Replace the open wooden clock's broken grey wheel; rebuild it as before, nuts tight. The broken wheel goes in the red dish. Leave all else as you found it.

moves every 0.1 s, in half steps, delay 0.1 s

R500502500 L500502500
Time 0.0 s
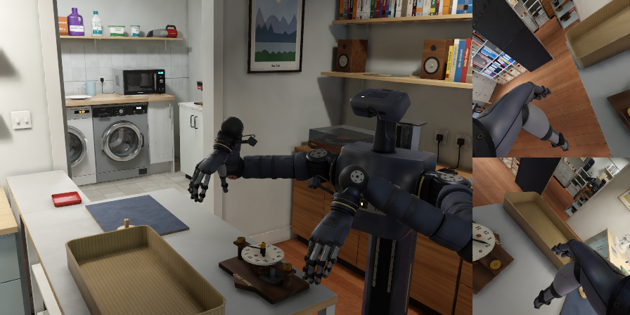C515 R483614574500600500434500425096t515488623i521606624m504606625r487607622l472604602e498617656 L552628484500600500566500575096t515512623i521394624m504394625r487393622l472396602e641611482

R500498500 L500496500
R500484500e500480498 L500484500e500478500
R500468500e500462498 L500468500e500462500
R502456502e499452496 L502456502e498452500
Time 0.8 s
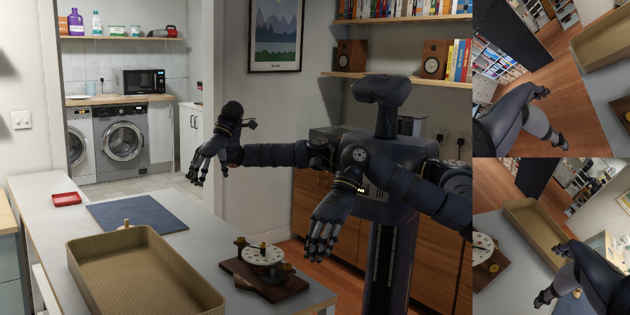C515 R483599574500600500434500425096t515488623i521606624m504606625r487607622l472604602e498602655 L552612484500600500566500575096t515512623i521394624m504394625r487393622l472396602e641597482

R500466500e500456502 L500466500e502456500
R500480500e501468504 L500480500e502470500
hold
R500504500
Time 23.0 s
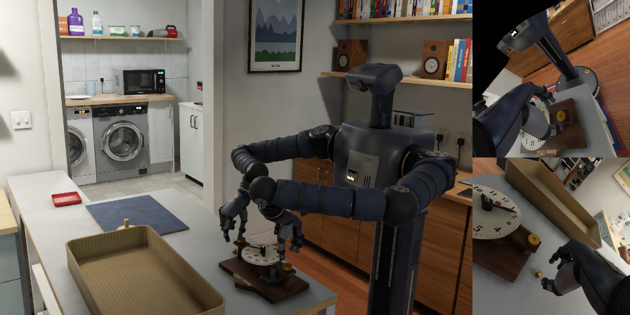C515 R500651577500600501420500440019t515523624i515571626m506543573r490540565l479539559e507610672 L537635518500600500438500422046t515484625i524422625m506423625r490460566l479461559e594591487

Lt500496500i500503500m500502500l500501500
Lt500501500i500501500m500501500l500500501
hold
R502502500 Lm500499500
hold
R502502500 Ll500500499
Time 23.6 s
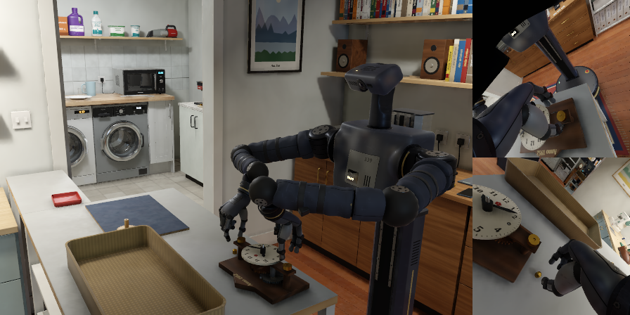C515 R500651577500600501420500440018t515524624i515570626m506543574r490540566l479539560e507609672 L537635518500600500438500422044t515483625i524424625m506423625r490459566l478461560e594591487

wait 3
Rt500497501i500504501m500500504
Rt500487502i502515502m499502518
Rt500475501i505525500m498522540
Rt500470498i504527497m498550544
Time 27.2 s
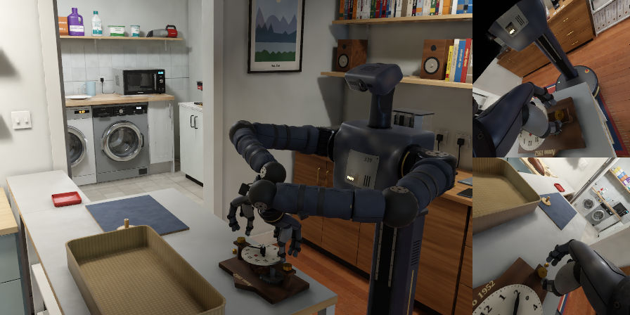C515 R506639559500600500428500570031t515523625i524569626m506569625r490540566l478539560e507575616 L537639518500600500438500422030t515476625i524431625m506430625r490459566l478461559e595592487

R500528500t500505500i500494500m500495500e503494495 L500528500t500495500i500505500m500505500
R498522502t500505500i500494500m500495500e503490497 L500522500t500495500i500505500m500505500
R500514500t500505500i500494500m500495500e503488497 L500514500t500495500i500505500m500505500
Rt500500499i500500499m500495500e505484495 Lt500497499i500502499m500501499
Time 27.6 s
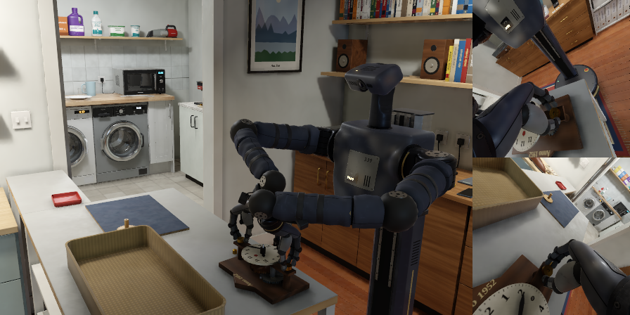C515 R506644559500600500428500570020t515528625i524563626m506563626r490540566l478539560e507574615 L537644518500600500438500422020t515471625i524437626m506436626r490459566l478461559e594595488

R500506500t500504499i499497499m500498499e505482497 L498506500t500489496i499504498m500504498r500500498l501500499
R500506500500500498500t501513496i499492497m500495497r500500498l501501498e505482497 Lt501481493i499508497m500508496r500500497l501500497
Rt502521494i498489497m500492496r500500497e504484499 Lt502478492i498510497m500510496r500500497
Rt503522493i498488496m499490496r500500497l501501497 Lt501480493r500500497l501500497
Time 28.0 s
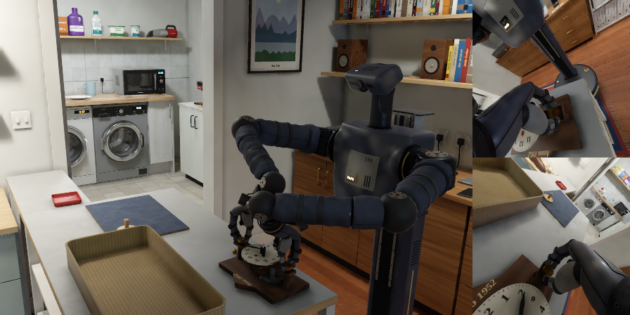C515 R506644559500600500428500570018t515529624i524562625m506561625r490540565l479539558e508570614 L537644518500600500438500422017t516469624i524438625m506436625r490459563l479461557e594595488

Rr500500497 Lr500500497
Rr500500497l500500498 Lr500500497l500499498
Rm500491496r500500497l500500498 Lr500500497l500500498
R500502500500496500500r500500497l500500498 L500502502500496500500
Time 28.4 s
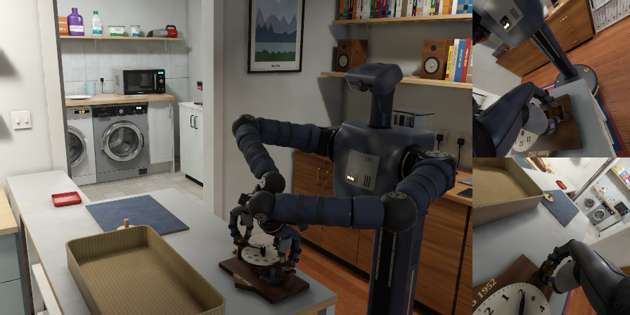C515 R506644559500600500428500570017t515530624i524562625m506561625r490540561l479540555e508570614 L537644518500600500438500422017t516469624i524438625m507436625r490460560l479460554e594595488

R500502500500458500500 L500504500500458500500r500499497l500499498
R500504500500414500500r500501497l500501498e488472548 L500504500500414500500e566504455
R500504500500396500500 L500504500500394502500
R500502500500392500500e483476582 L500504500500390502500r499499499l500499499
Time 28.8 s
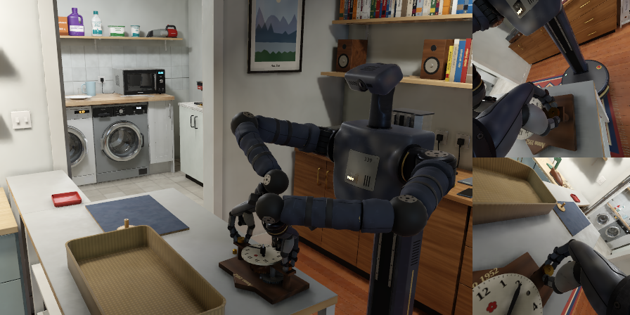C515 R506644559500600500406500533017t515530624i524562625m506561625r490541558l478541553e506566623 L537644518500600499476500403017t516469624i524438625m507436625r490459557l479459552e606596480

R500502500500390498500t502521493i498487496r500501499l500501498 L498504500500390500500
R500504500500392498500e488492601 L498504498500390500500e587480468
R500504500498404500500 L498502498500402502500e568466476
R500504500498418500500r499501499 L500502498500416502500e550462485
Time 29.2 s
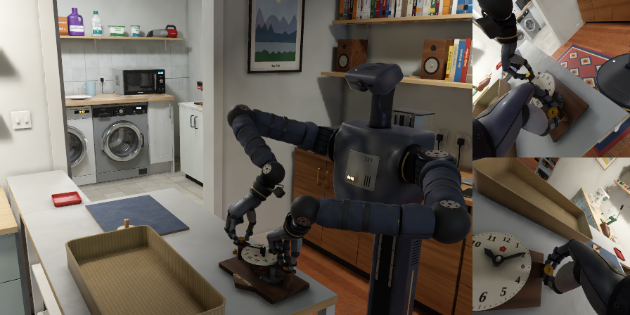C515 R506644559500600500411500454017t515530624i524562626m506561625r490542556l478542551e503564643 L537644518501600499555499416017t516469624i524438625m507436625r490458556l478459551e624592473

R500504500500424498500 L500504498500424502500
R500504500500428498500 L500504498500428502500
R500504500500432498500e509480533 L500504498502432500500e508464500
R500504500502434500500 L500504498502432500500
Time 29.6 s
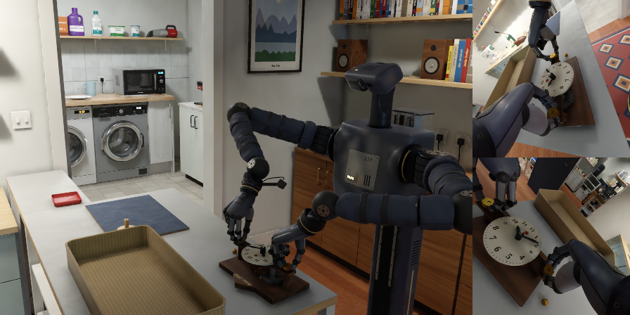C515 R506644559500600500451500413017t515530624i524562626m506561625r490542556l478542551e504564654 L537644518500600500591500459017t515469624i524439625m507436625r490458556l478459551e629585472

R500504500500440500500 L500504498500438500500
R500504500500446498500e497512515 L500504498500444500500
R500504500500450500500e489548523 L500504498500446500500
R500504500500450500500e486566520 L500504498500448500500
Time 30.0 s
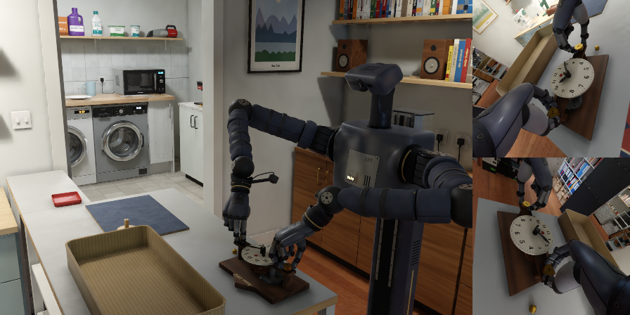C515 R506644559500600500493500400017t515530624i524562626m506561625r490542556l478542551e503567657 L537644518500600500600500503017t515469624i524438625m507436625r490458556l478459551e626585472

R500504500502444500500e486576511 L500504498500444500500
R500504500502432500500 L500504498500432498500
R500504502500424500500 L500504498500424498500e437496520
R500504502500412500500 L500504498500412498500
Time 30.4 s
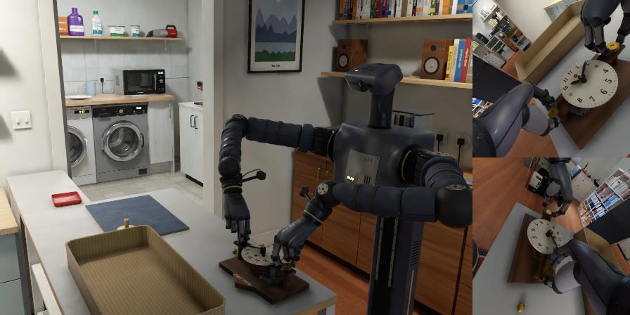C515 R506644559500600501538501408017t515530624i524562626m506561625r490542556l478542551e501581656 L537644518500600500588500548017t515469624i524438625m507436625r490458556l478459551e616585475

R500504500500400500500 L502504498500400500500e411500543
R498504500500392500500 L502504498500392500500e409494551
R498504500500388500500e504514399 L502506500500390498500e414464556
R500504500500388502500 L502506500502390498500e420436565
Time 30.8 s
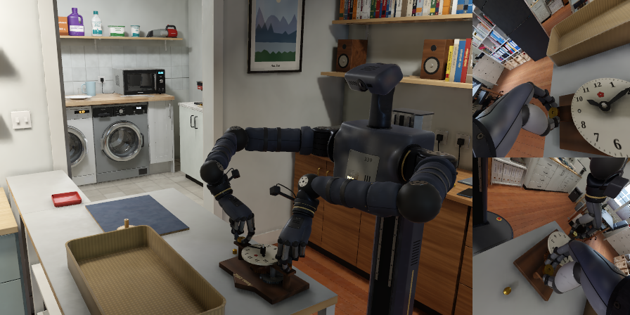C515 R506644559501600500592499460016t515530624i524562626m506561625r490542556l478542551e500588638 L537644518499600500530500595017t515469624i524439625m507436625r490458556l478459551e597583486

R500504500500390502500 L502504500500390498500e431428569
R498504500502420502500 L502504500500418498500e456448551
R498504500502464502500 L502504500502464498500
L502504500502492500500
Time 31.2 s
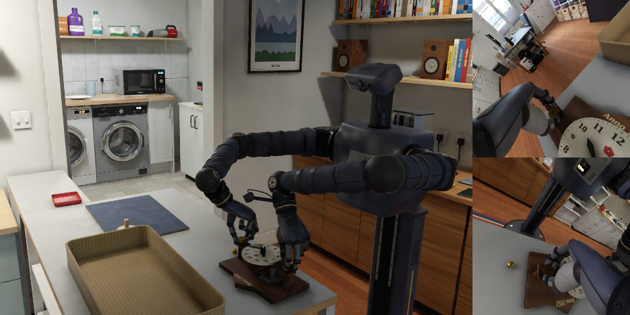C515 R506644559501600500597499526016t515530624i524562626m506561625r490542556l478542551e503588623 L536644518500600499464501593017t515469624i524439625m507436625r490458556l478459551e587573496

hold
Rt502519494m500492497r500501500 Lt502481494i499509497m499509497r500499499
Rt501509497i499494498m500496498 L502504500t501491498i499504499m499504499r500499500
R500504502t500499500i500501500m499500500r500499500 Lt500501500i499500500m501500500r500501500e501484504
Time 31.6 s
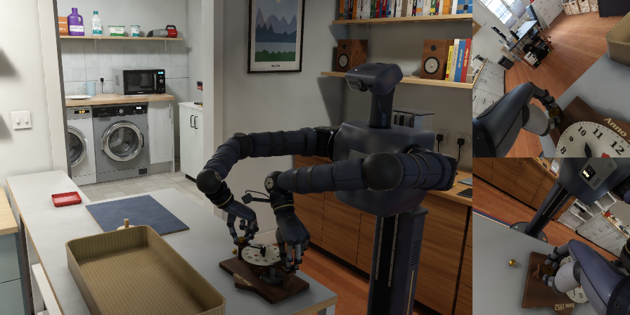C515 R506644559501600500596499527017t514530624i524562626m506561625r490543556l478542551e503588622 L537644518500600500463500593017t516469624i524439625m506437625r490458556l478458551e587573496

R500504502500530502500t500499500i500502500m500501500r500499500 L500502500500530500500t500501500i500498500m501498500r500501500e512464499
R498502502500574502500t500498500i500503500m500503500 L500504500500576500500t500502500i500497500m500497500e533458482
R500502502500602500500t501497500i500504500m500504500 L500502500500602500500t499503500i500496500m500496500
R500500500498610500500t501495500i500506500m500506500r500499502l500499502e487490605 L502500502500610500500t499503500i500494500r500501502l500501501
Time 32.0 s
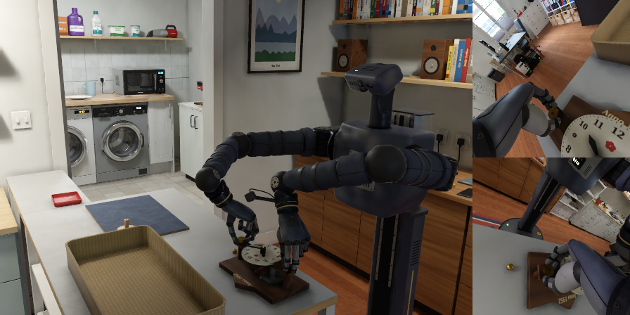C515 R506645560500600501600500492023t514527624i524565626m506565625r490542556l478542551e501588635 L536645518500600500499500600023t517473624i524436625m507434625r490458556l478458551e593566493

R500500498498612500500t501497500m500506500r500499503l500499503 L502500500500612500500t499503499m500497500r500501506l501503503
R500500498500612500500i500502500m501504500r500499507l501498506e502468598 L502502500500610500500t499502500l501502505
R502500500498602500500m501501500l501499504 L500502500500600502500
R502500500498586500500m500499500l500500502e509446551 L500500500500586502500r500500502l500500502
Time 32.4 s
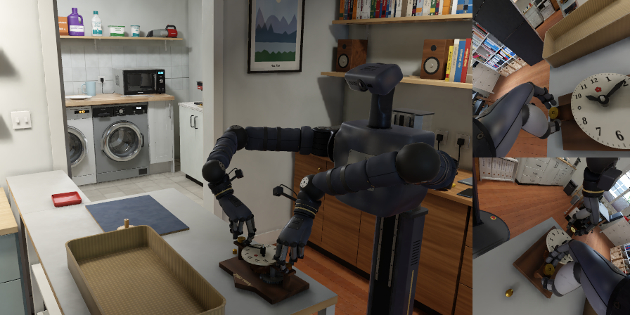C515 R506645560500600502561501421032t515524624i524570626m506571625r490541561l478540555e501583654 L537645518501600499572500569031t515476624i524431625m507431625r490460562l479461555e610565482

R502502500498576500500r500500502l500500502 L498500500500578502500r500500502l500500502
R500502500498570500500r500500502 L498500500500570502500r500500502
R500500500498562498500r500500502 L500500500502562500500r500500502l501500502
R502502500500556498500r500500502l501500501 L500502500502558500500r500500502e531488493
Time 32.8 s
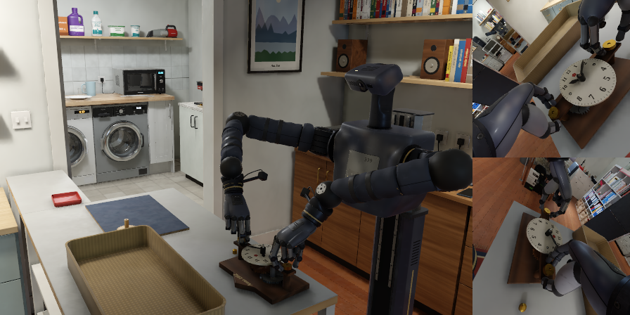C515 R506645560500600500509500400031t515523624i524570626m506570625r490541565l478540558e503571659 L537644518500600499598500519031t515477624i524431625m507430625r490460564l478461558e621566477

R502502500502556500500l501500501e502486500 L500502500500556500500l500500502
R500502500500556500500e496522501 L500502498500554500500l500500501
R498502500500556500500e492538502 L500502500500554500500e512500497
R498502500500554500500l500500501 L498500500500554502500e513532487
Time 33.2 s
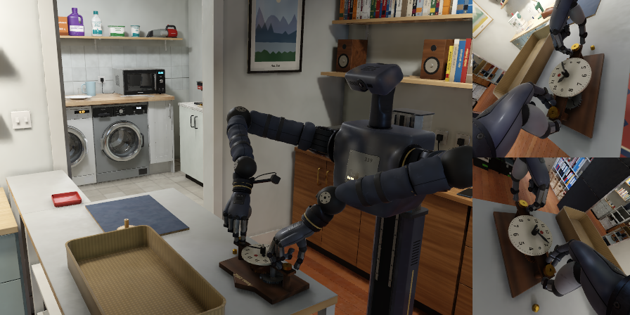C515 R506645560500600501468501405031t515523624i524570626m506570625r490541566l479539559e502573658 L537644518501600500597499477031t515477624i524431625m507430625r490460566l479461559e624564476

R500502498498554500500 L500502498500554502500e514562480
R501500496500560502500 L502504498500560500500e506578482
R502502498502568500500 L502504500500570500500
R500502500500574500500 L500502500500576500500
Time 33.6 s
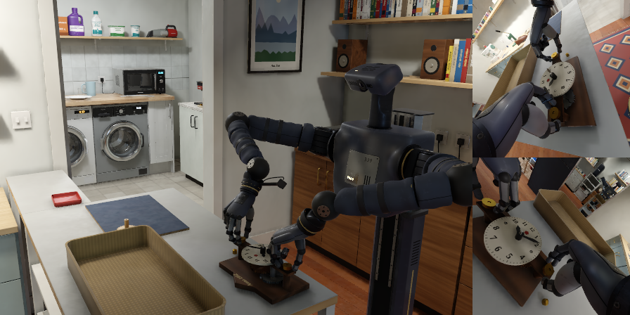C515 R506644559500600500430500429031t515523624i524570626m506570625r490541566l479539560e501574651 L537644518500600500578500438031t515477624i524431625m507430625r490460566l479461559e625579473

R498504500500586500500 L500502502500586500500
R500504500500600500500e505502405 L500504502500600500500
R500504500502608500500 L500504500500608500500
R500504500502610500500e517502404 L500502498500610500500
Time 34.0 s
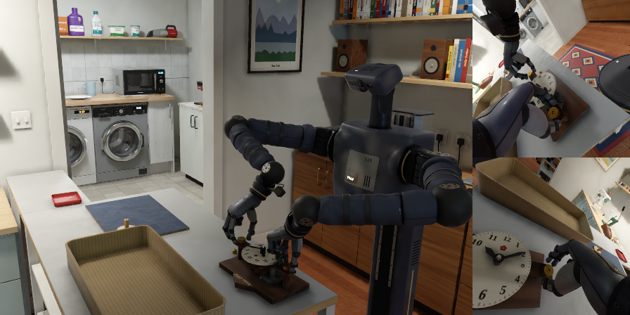C515 R506644559500600499401500490031t515523624i524570626m506570625r490541566l479539560e502576632 L537644518500600500520500402031t515477624i524431625m507430625r490460566l479461559e612588477

R502504500502610500500e528474406 L498502500498612500500
R502502500502608500500e539446409 L498502502498610500500
R502500500502578500500e533452439 L500502502498576500500
R502500500500534500500 L502502500498532498500
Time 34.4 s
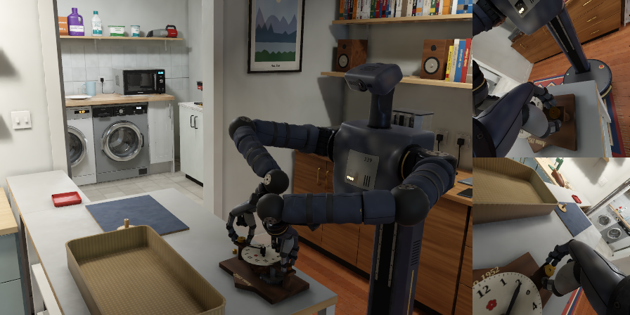C515 R506645559500600500423500564031t515523624i524570626m506570625r490541566l479539560e509569614 L536644519500600502444501417031t515477624i524431625m507430625r490460566l479461559e595589487

hold
hold
L500502500498500500500
hold
